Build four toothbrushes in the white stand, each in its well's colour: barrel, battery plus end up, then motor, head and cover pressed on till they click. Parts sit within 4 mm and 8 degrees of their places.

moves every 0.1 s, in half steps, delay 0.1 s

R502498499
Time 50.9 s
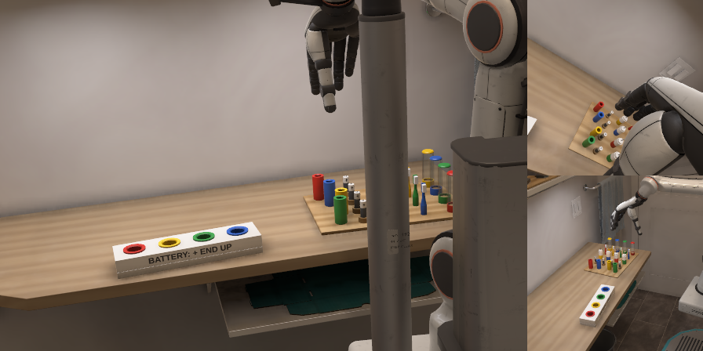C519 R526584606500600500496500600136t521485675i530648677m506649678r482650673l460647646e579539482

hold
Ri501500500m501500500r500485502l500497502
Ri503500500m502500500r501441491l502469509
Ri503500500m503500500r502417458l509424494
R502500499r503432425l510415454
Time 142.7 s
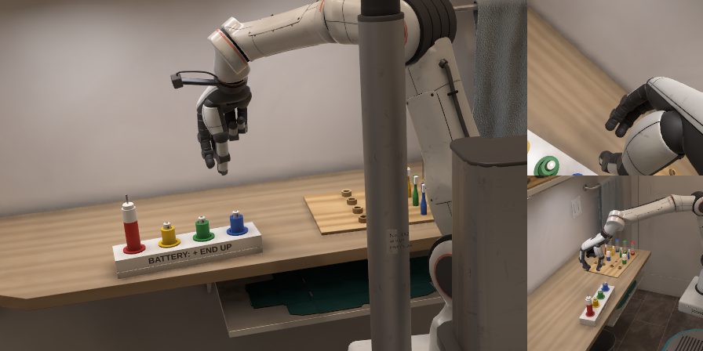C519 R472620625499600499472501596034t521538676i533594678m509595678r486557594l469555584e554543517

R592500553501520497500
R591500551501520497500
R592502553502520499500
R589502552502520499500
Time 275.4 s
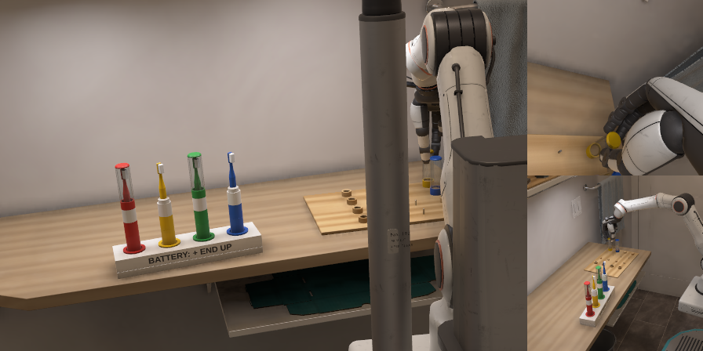C519 R591641681500600500538500592022t522543677i534587679m509586679r486557594l470556584e576555547

Rt500508497i499498498m500497497r500500497l500500498
Rt501513496i499496498m499496497r500500496l501500496
Rt501513496i499495498r500500496
Ri499494499m500494498r500500496l501501496
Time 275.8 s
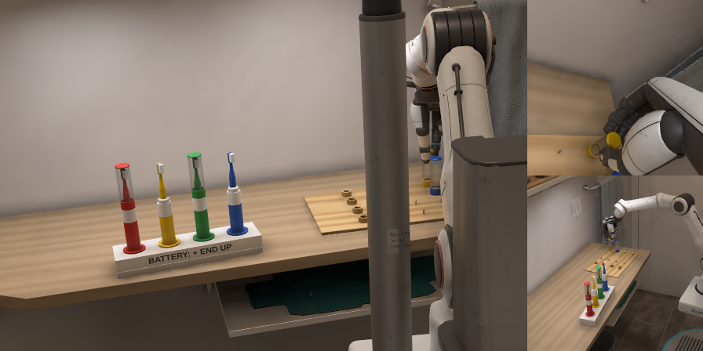C519 R591641681500600500538500592020t522545676i534586678m509586678r486557591l470556581e576555547

R499494498r500500496l501501497
R499480498t500511497r500501496l501501497
R499460498i499494498r500501496l500501497
R496438495
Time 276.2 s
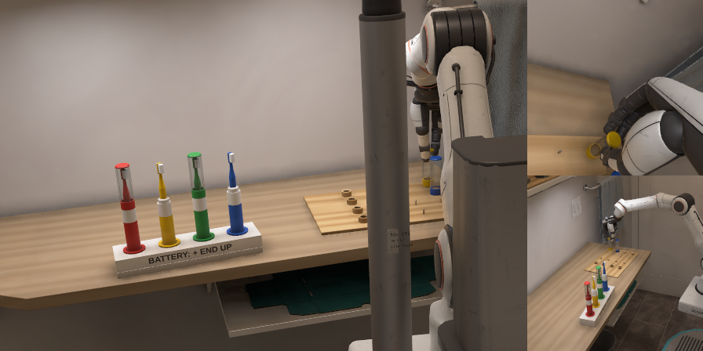C519 R591639681500600500539500592019t522545676i534586678m509586678r486557587l470557578e576555546

R487422490500498500500r499501496l500501497
R470416483500494500500
R455420474500490500500r500501497l500501497
R441428467500488500500
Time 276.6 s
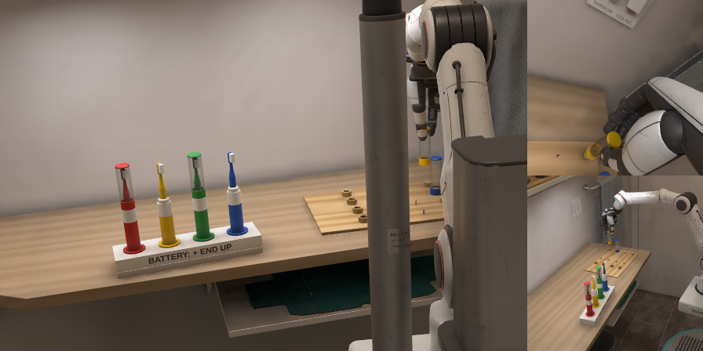C519 R587622678500600501536499593019t522545676i534586678m509586678r486558582l469559574e575551540

R430436461498488501500r500502498
R422446458498486501500
R419452455498484501500
R416458454498484501500
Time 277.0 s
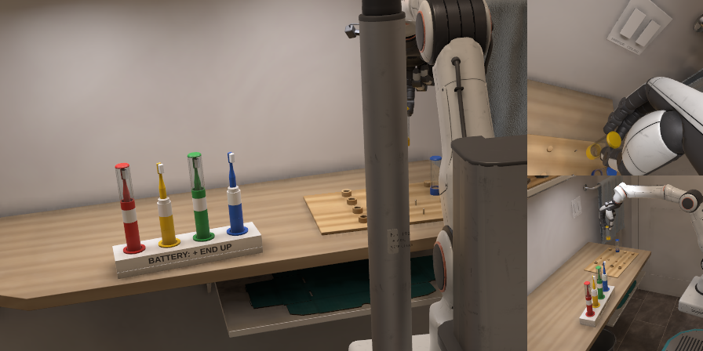C519 R573610671500600501528499596019t522545676i534586678m509586678r486560580l469559572e572547534

R415462453498484501500
R413466452498484501500
R413470452498484501500
R413472452499482503500
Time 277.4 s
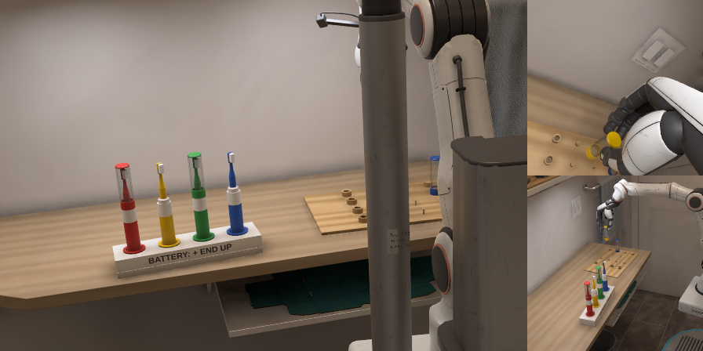C519 R554602661501600501516499599019t522545676i534586678m509586678r486560580l469559572e568543525

R413476452499482503500
R413476452498484501500
R413478452498484501500
R410480451499482503500
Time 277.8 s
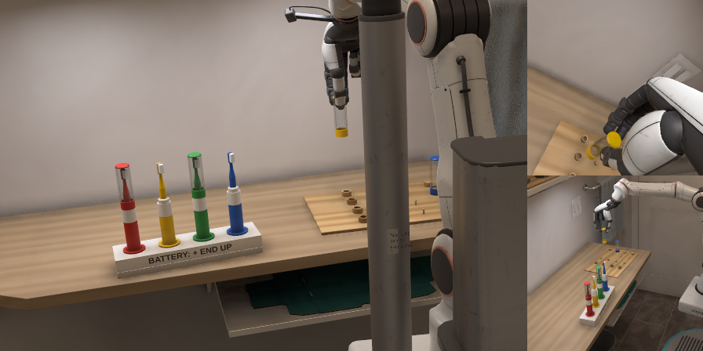C519 R535596651501600501503499600019t522545676i534586678m509586678r486560580l469559572e566541518

R410482451499482503500
R410482451499482503500
R413482452499484503500
R413482452498484501500
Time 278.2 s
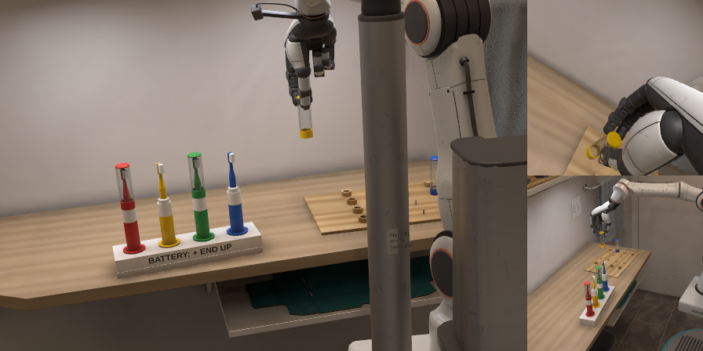C519 R515592640501600501490499599019t522545676i534586678m509586678r486560580l469559572e565541513

R410482451498482501500
R411484452499482503500
R410484451499482503500
R413484452499484503500
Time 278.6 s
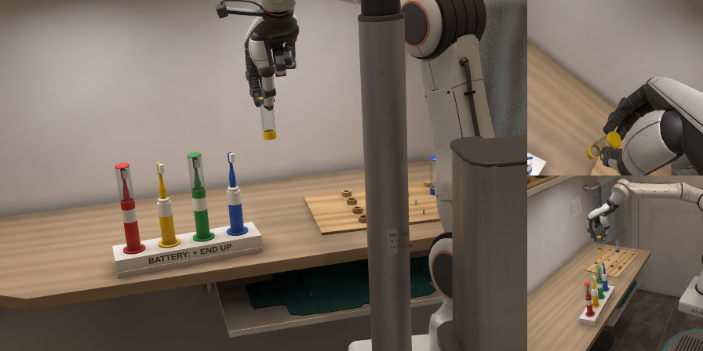C519 R495589630501600500477500597019t522545676i534586678m509586678r486560580l469559572e562541512

R413484452499484503500
R413484452499482503500
R410486451498482501500
R412488450498484501500
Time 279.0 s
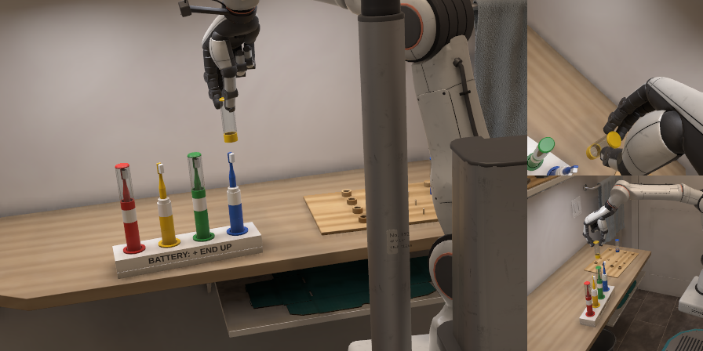C519 R475586619501600500465500594019t522545676i534586678m509586678r486560580l469559572e558541512

R411488452499484503500
R413488453501482502500
R419494455501484502500
R432500460499486503500
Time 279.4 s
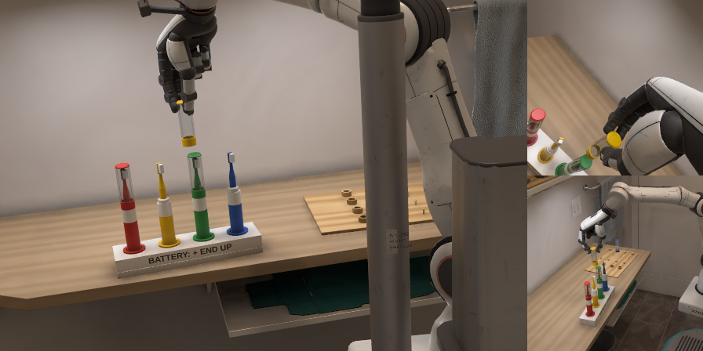C519 R455584608501600500453500588019t522545676i534586678m509586678r486560580l469559572e550544515

R450508472499490503500
R473516484499494503500
R490520493
R501514497
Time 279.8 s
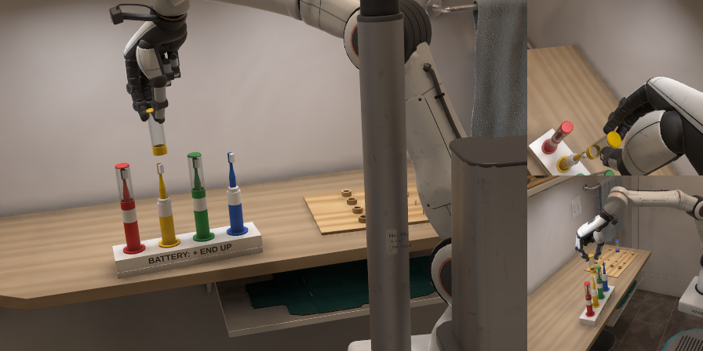C519 R443586602501600500446500584019t522545676i534586678m509586678r486560580l469559572e545545516

hold
hold
hold
hold
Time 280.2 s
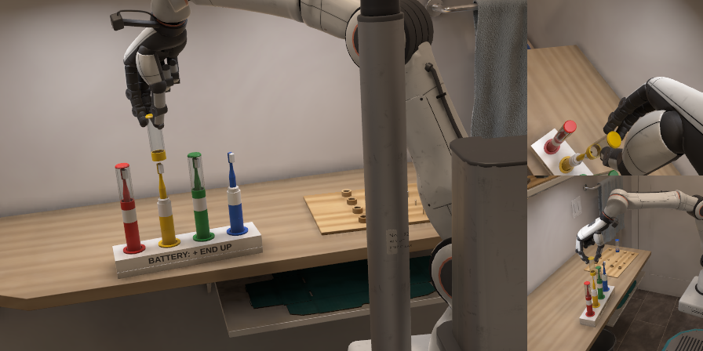C519 R442588602500600500446500584019t522545676i534586678m509586678r486560580l469559572e545545516

hold
R504498500
hold
R504496498
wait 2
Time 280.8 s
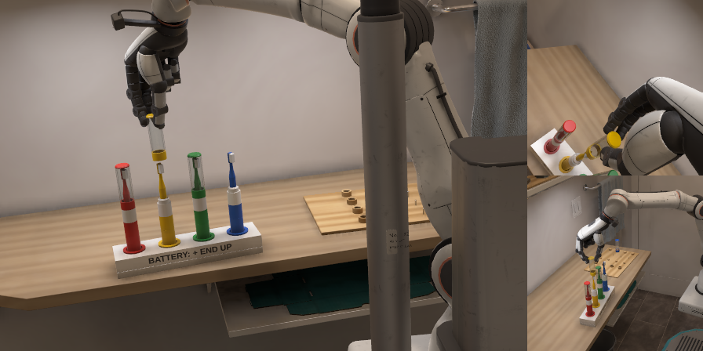C519 R443587602500600500446500584019t522545676i534586678m509586678r486560580l469559572e546545515

R501504497
R500508496
R500510496
R501510497t501511497i499494498m499493497r499501499
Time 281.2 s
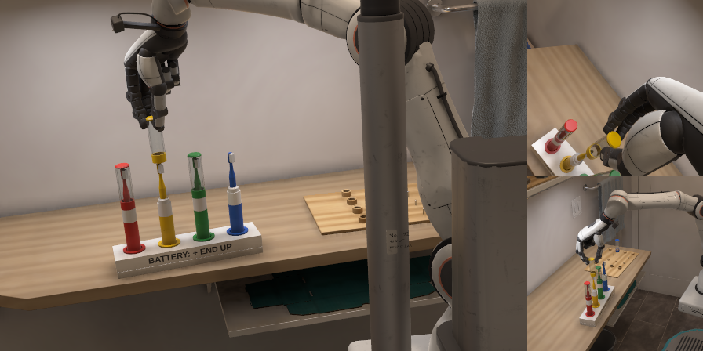C519 R442589601500600500446500584019t522545676i534586678m509586678r486560580l469559572e546545515

R502516499
R502522499
R502530499
R504540498
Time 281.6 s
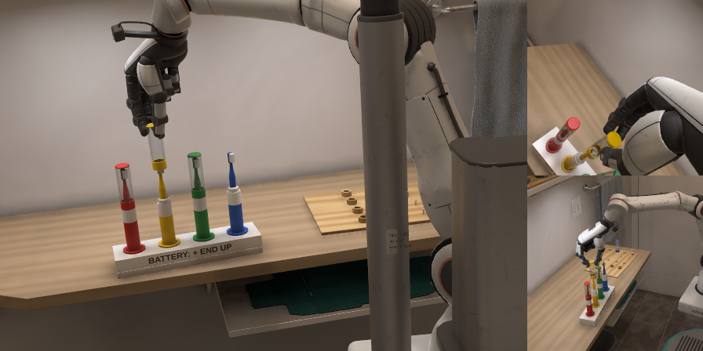C519 R442593601500600500446500584019t522545676i534586678m509586678r485561579l469559572e546545515

R503544501
R501546502
R502546499
R504542498
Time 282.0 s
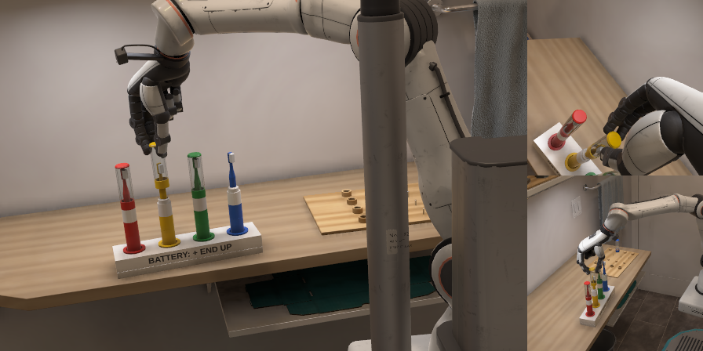C519 R442604602500600500446500584019t522545676i534586678m509586678r485561579l469559572e547544515

R504530498
R504520498
R504508498
R504500498
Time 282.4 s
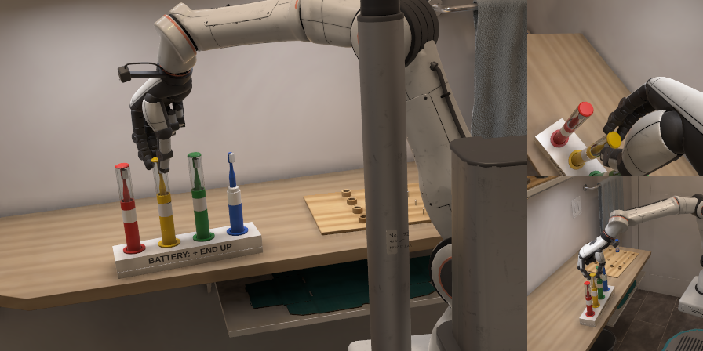C519 R442610602500600500446500584019t522545676i534585678m509585678r485561579l469559572e547544514

hold
hold
R504508498t502520494i498490497m500490496r500500501l501500501
R504514498t503532488i497484494m499485493
R503520497t504535487i497482494m499483493l500500501
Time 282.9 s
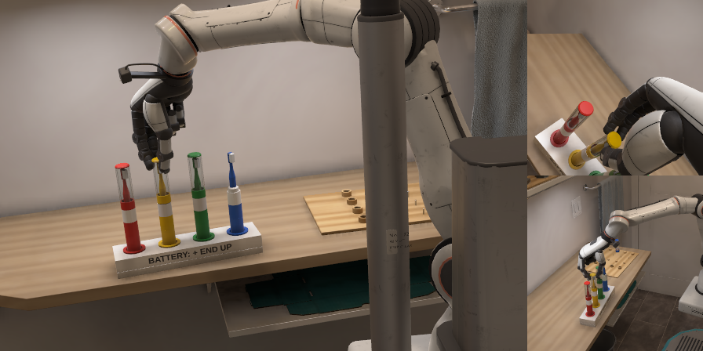C519 R442610602500600500446500584018t522545676i534585678m509585677r485561580l469559573e548544514

R503528497t504535487r500501499
R505534496l500500499
R505538498i496483494m500484493
R505538498
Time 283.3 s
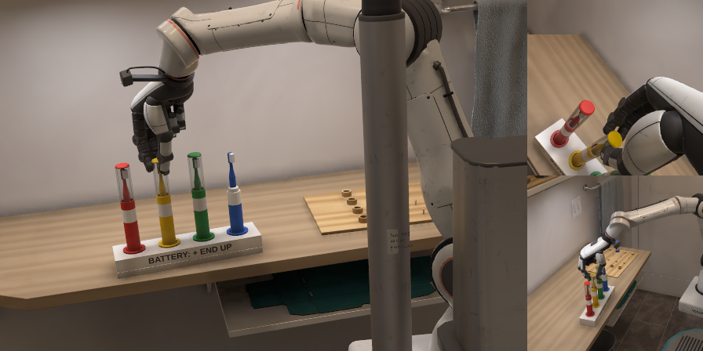C519 R442611601499600501446498584017t522546676i534584678m508585677r486561580l468559572e548544514

hold
hold
R502526499
R502518499t502527491i498487496m500488495
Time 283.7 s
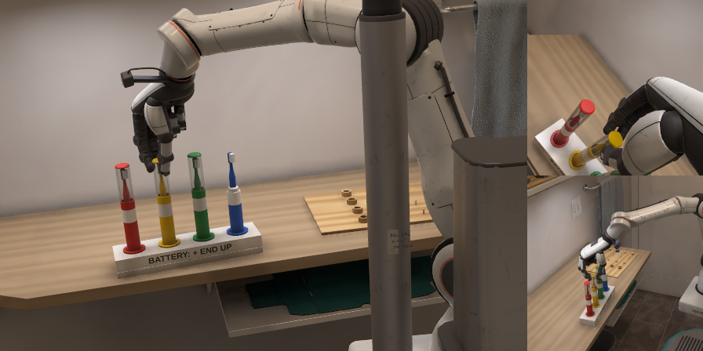C519 R442611601499600501446498584017t522546676i534584678m509584677r486561580l468559572e548544514

R503510501t501509498i499496499m500496499
R503504501t500499500i500501500m499500500
R503502501t500499500m500501500
Rt500499500i500502500m500502500
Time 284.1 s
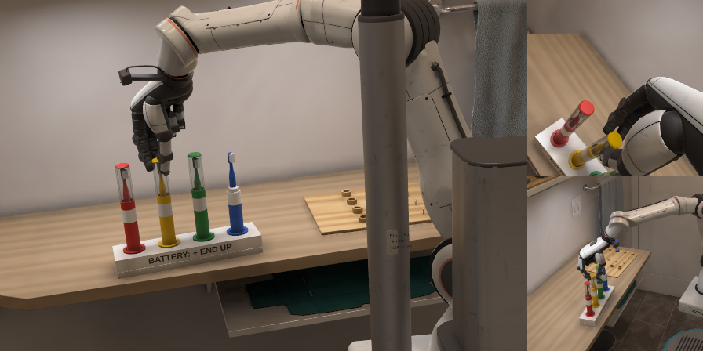C519 R442611602500600500446500584020t522544676i534585678m508585677r486561580l468559572e547544514

R504502498t500499500i500503500m500502500
R504498498m500502500
R502480499t500494500i500507500m500507500r500497504l501498504
R504462498t500495500r500496505
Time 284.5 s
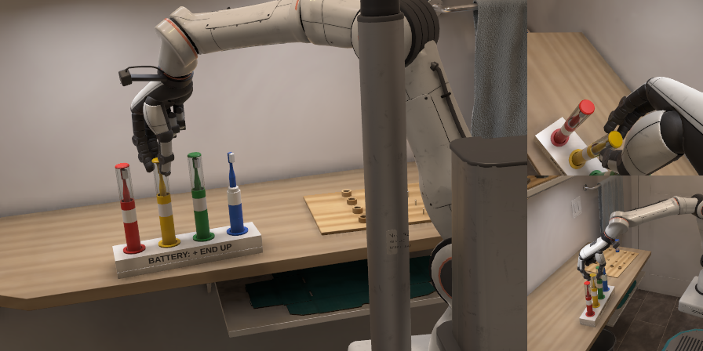C519 R442611602500600500446500584025t522542676i534589678m508588677r486561580l469559572e547544514

R509450500t500497500r500497509l501497508
R518448505500502500500m501502501r500499507l500499505
R540456517500504500500r500500506l501499503
R564472526500508500500l501500502
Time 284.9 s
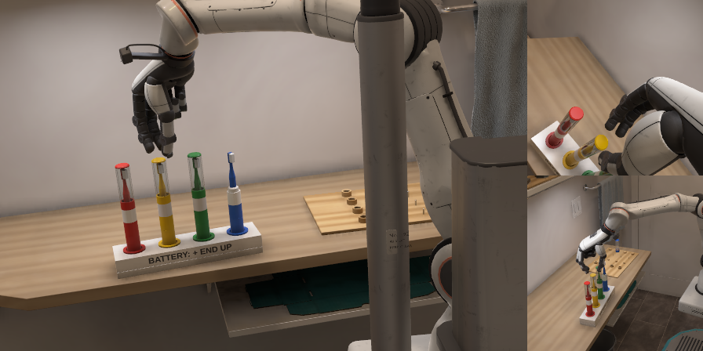C519 R445601603500600500447500585035t522538676i534594678m509595678r486557589l469556580e548544514

R583486533500510500500r500500503l501500502
R593494535500510500500r500500503l500500503
R599500539500510500500
R599504539500512500500l501500502
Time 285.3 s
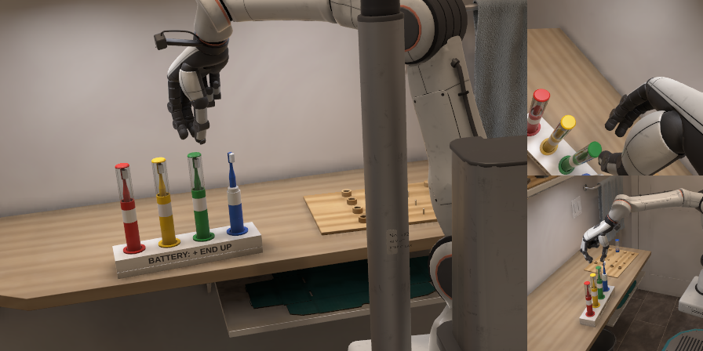C519 R463598610500600500453500588035t522538676i534594678m509595678r486557593l469556583e556541511

R599508539499512498500l501500501
R599510539499512498500
R594512539502512499500
R596514538502512499500
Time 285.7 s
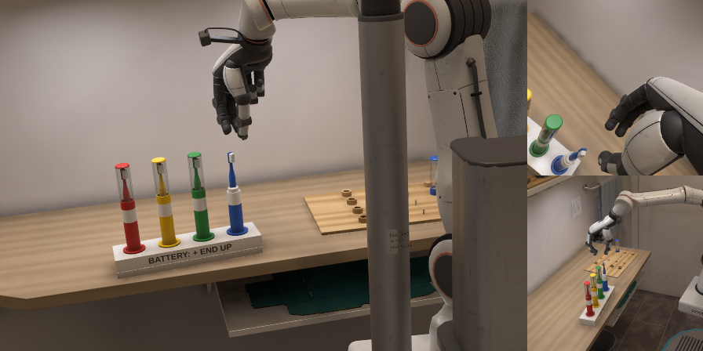C519 R484600620499600500461500592035t522538676i534594678m509595678r486557594l470556584e563540508

R595514536501510497500
R598516537501510497500
R597516540501512497500
R596516538499512498500
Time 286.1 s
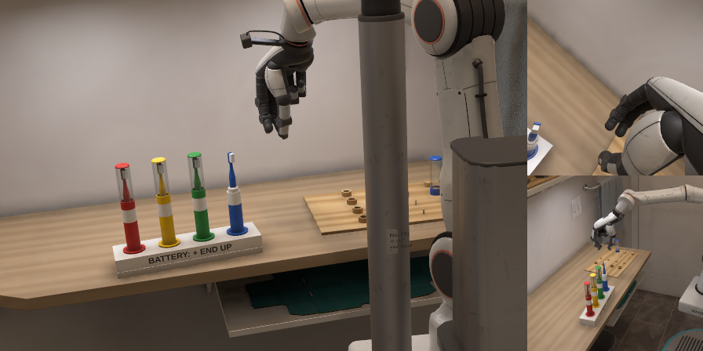C519 R505604628499600500469500595035t522538676i534594678m509595678r486557594l470556584e567539506

R594516539500512500500
R596518538502512499500
R595518536501510497500
R593518537501510497500
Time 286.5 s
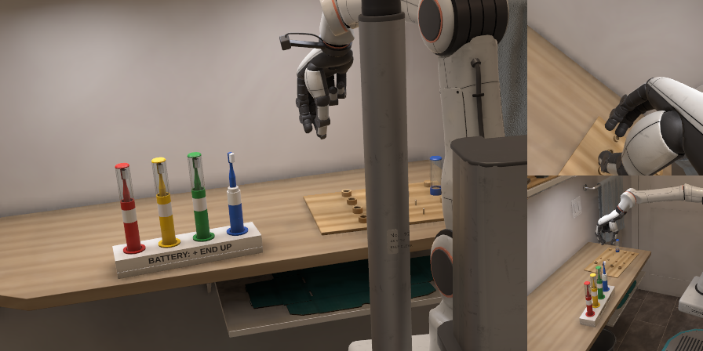C519 R529609638499600500478500598035t522538676i534594678m509595678r486557594l470556584e569539508

R594518539502512499500
R596520538502512499500
R596520538501512497500
R596520538501512497500
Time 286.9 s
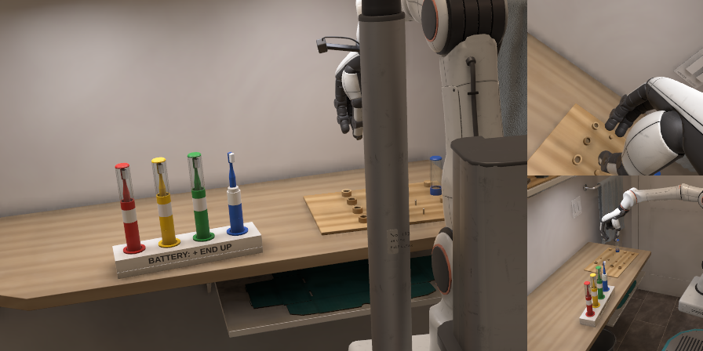C519 R547613646499600500485500599035t522538676i534594678m509595678r486557594l470556584e570540511

R593520537502510499500
R593520537502510499500
R593522537502512499500
R595524536501512497500
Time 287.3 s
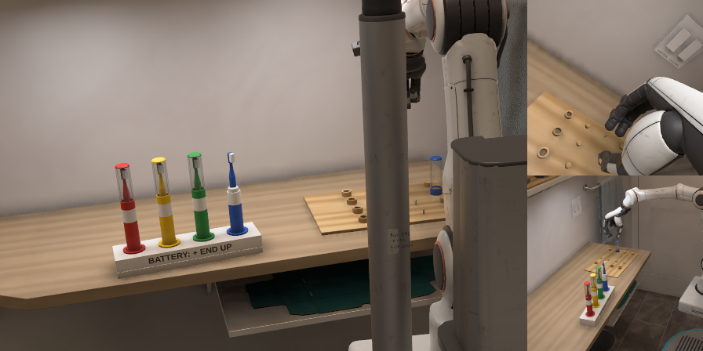C519 R570618656499600500495500600035t522538676i534594678m509595678r486557594l470556584e574542520

R593528535501512497500
R588534535502510499500
R575544530502508499500
R559550524501508497500
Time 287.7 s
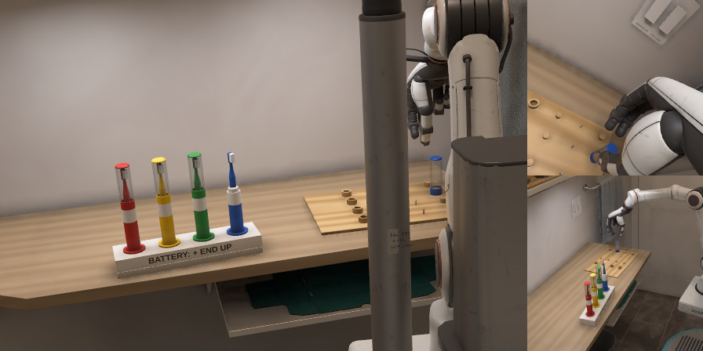C519 R587625663499600500501500600035t522538676i534594678m509595678r486557594l470556584e577545527

R534546513
R512534503502502499500
R499516498
hold
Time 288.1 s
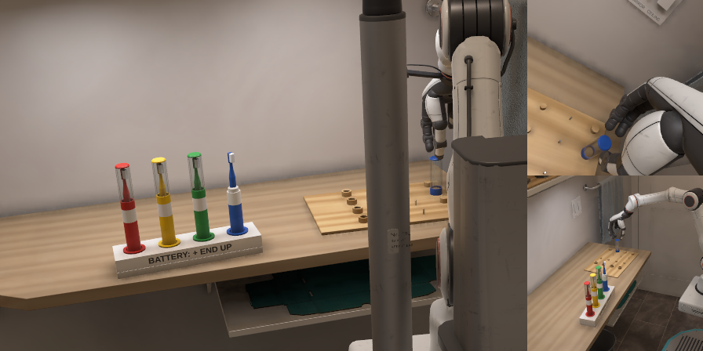C519 R594634666499600499504501600035t522538676i534594678m509595678r486557594l470556584e580547533

hold
R499498498
hold
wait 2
R497498497
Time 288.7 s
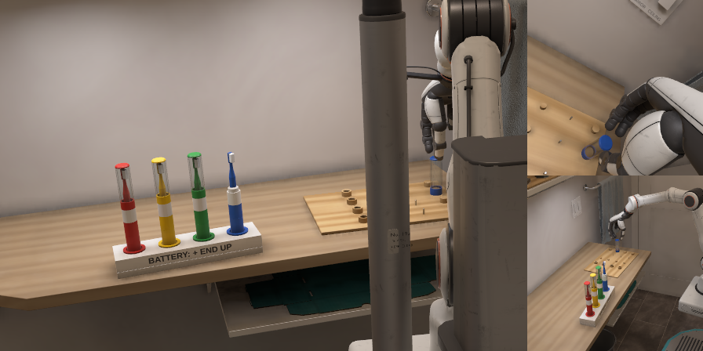C519 R593634666500600500504500600035t522538676i534594678m509595678r486557594l470556584e580547533

hold
hold
hold
R502512499
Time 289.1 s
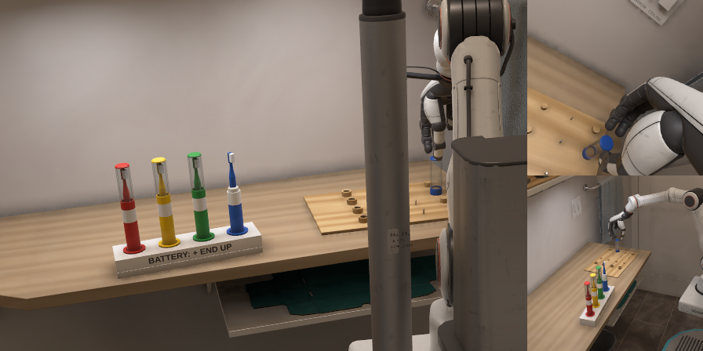C519 R593634666500600500504500600035t522538676i534594678m509595678r486557594l470556584e579547533

R503526501t500502500i500498500m500497500
R503532501t500505500i500495500m500495500
R500524500m500495500
R501512497t499504500i500495500m500495500
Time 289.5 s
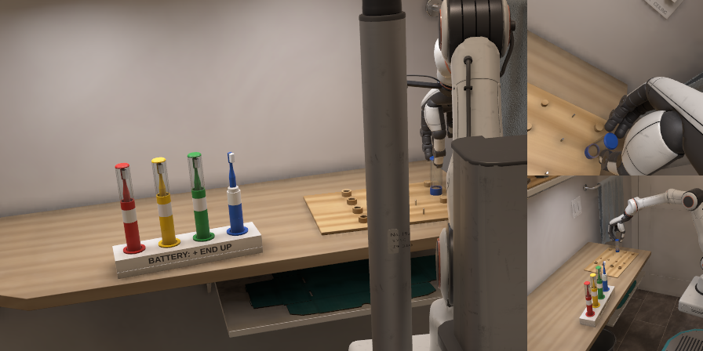C519 R593640666500600500504500600027t522542676i534590678m509590678r486557594l470556584e580548535

Rt499504500i500495500m500495500
R499498498i500495500m500494500
Rt500499500i499500500m500498500
Rt501505499i499499500m499498499r500500499
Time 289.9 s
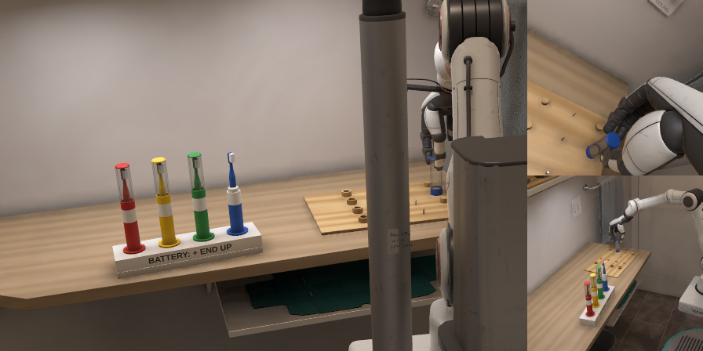C519 R593641666500600500504500600022t521543677i534586678m509586679r486557594l470556584e580548535

Rt501510498i499497499m499497498r500500496l500501497
Rt501511497i499495498l501500496
Rm500496498r500500496l501501496
R501496497t501511497i499493498m500494498r500500496l501501496
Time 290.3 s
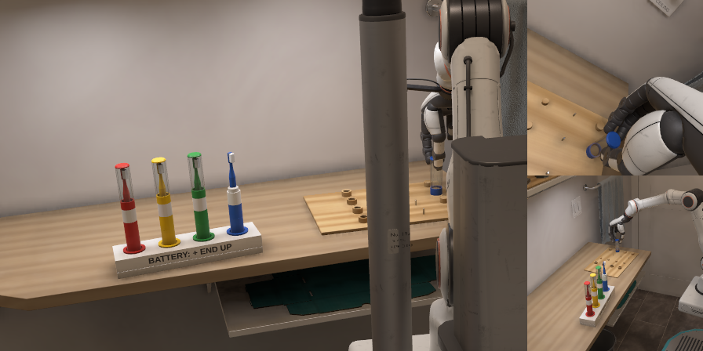C519 R593641666500600500504500600020t521545676i533587678m509586678r486557590l470556580e580548535

R501480497r500500496
R499460498r500501496l500501497
R489444494t501512497r500501496l500501497
R474436485500496500500r500501496l500501497
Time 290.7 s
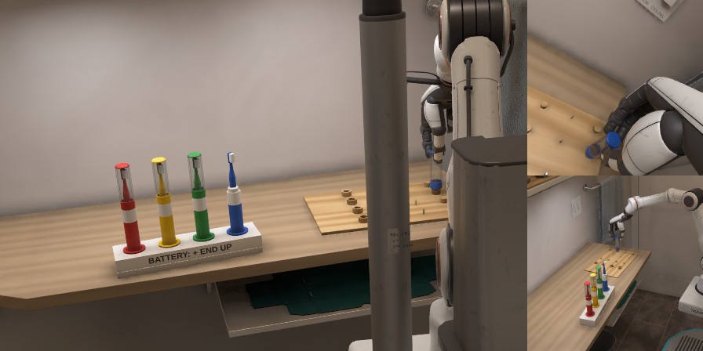C519 R592634666499600500504500600019t521545676i534586678m509586678r486558585l470558576e579547533

R449436475500492500500r499501496l500501497
R430444466500490500500l500501497
R416452459500490500500r499502498
R415458457498490501500
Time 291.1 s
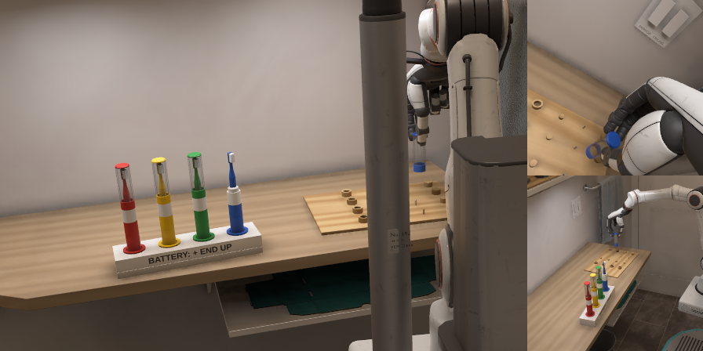C519 R581623660500600501499499600019t521545676i534586678m509586678r486559581l469559573e576544526

R411460457498488501500
R412460456498488501500r500502499
R412460454498488501500
R412462456498488501500
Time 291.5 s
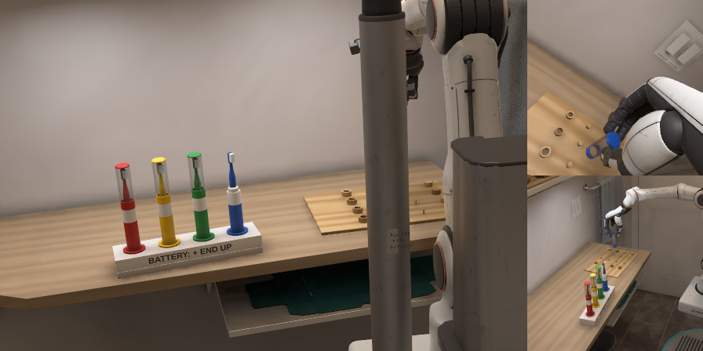C519 R561614651500600501490499600019t521545676i534586678m509586678r486561580l469559572e572541516

R413462458498488501500
R413462458498488501500
R413462458499488503500
R411460457499488503500
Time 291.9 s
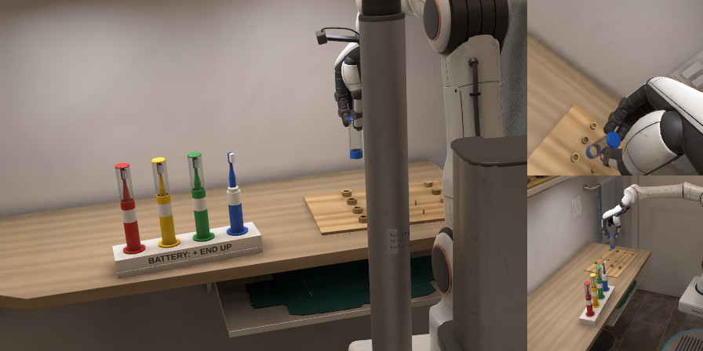C519 R539605641501600500481500598019t521545676i534586678m509586678r486561580l469559572e570539507

R410460455499488503500
R412462456500488500500
R413464458498488501500
R411464457499488503500
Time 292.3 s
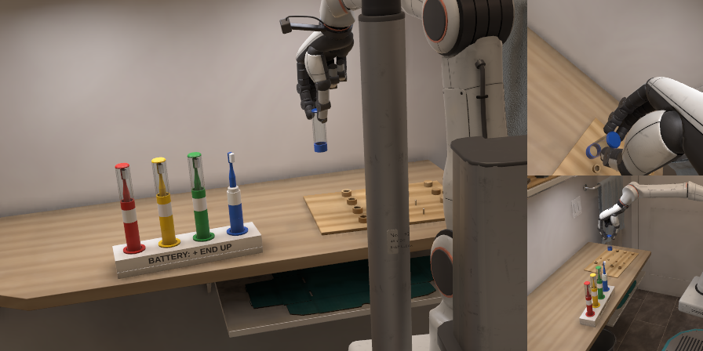C519 R519597631501600500472500596019t521545676i534586678m509586678r486561580l469559572e569539504

R412464456499488503500
R412466456498488501500
R411466457498488501500t500512497
R411468457499486503500
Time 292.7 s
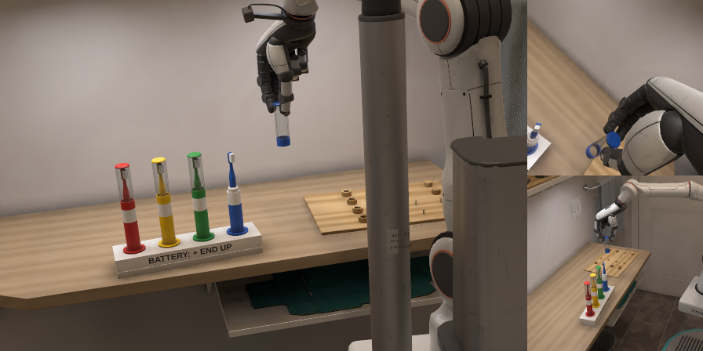C519 R502591623501600500465500594019t521545676i534586678m509586678r486561580l469559572e568539503

R413470458499488503500
R418474458499488503500
R432486467498490501500
R449496475499492503500
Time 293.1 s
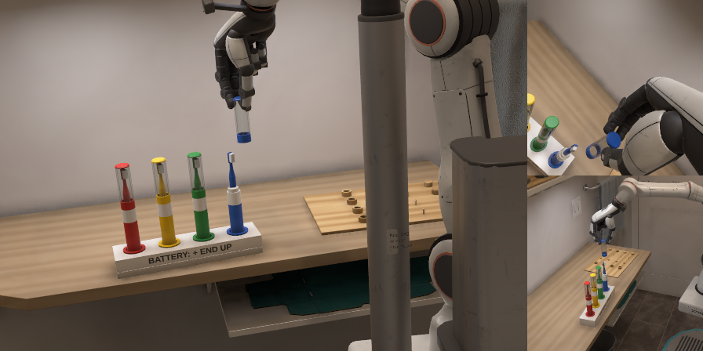C519 R483585614501600500456500590019t520545676i534586678m509586678r486561580l469559572e565539505

R472510486
R490518493
R501514497
R504504498500500500500
